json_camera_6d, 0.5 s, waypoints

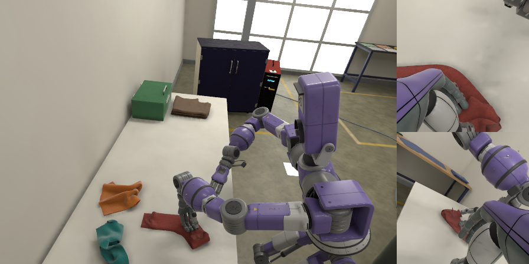R 90 305 1218, -24 94 25, -41 13 -90, 36, tips 15 21 124, 21 72 125, 4 72 125, -13 72 122. L -15 420 1101, 38 88 -28, 36 -42 -84, 24, tips 15 -27 124, 21 -67 125, 4 -66 125, -13 -65 122. Base. Camera 991, 9 -83 -54
{"right": {"position": [0.090, 0.305, 1.218], "rotation": [0.879, 0.322, -0.351, -0.409, 0.133, -0.903], "gripper": 0.036, "thumb": [0.015, 0.021, 0.124], "index": [0.021, 0.072, 0.125], "middle": [0.004, 0.072, 0.125], "ring": [-0.013, 0.072, 0.122]}, "left": {"position": [-0.015, 0.420, 1.101], "rotation": [0.854, -0.216, 0.473, 0.358, -0.415, -0.836], "gripper": 0.024, "thumb": [0.015, -0.027, 0.124], "index": [0.021, -0.067, 0.125], "middle": [0.004, -0.066, 0.125], "ring": [-0.013, -0.065, 0.122]}, "base": [0.000, 0.000, 0.000]}

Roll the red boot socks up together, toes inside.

{"right": {"position": [0.090, 0.305, 1.218], "rotation": [0.879, 0.323, -0.350, -0.408, 0.133, -0.903], "gripper": 0.036, "thumb": [0.015, 0.021, 0.124], "index": [0.020, 0.073, 0.126], "middle": [0.004, 0.072, 0.125], "ring": [-0.013, 0.073, 0.122]}, "left": {"position": [-0.017, 0.415, 1.102], "rotation": [0.854, -0.217, 0.474, 0.364, -0.401, -0.841], "gripper": 0.025, "thumb": [0.015, -0.025, 0.124], "index": [0.021, -0.068, 0.125], "middle": [0.004, -0.068, 0.125], "ring": [-0.013, -0.069, 0.122]}, "base": [0.000, 0.000, 0.000]}
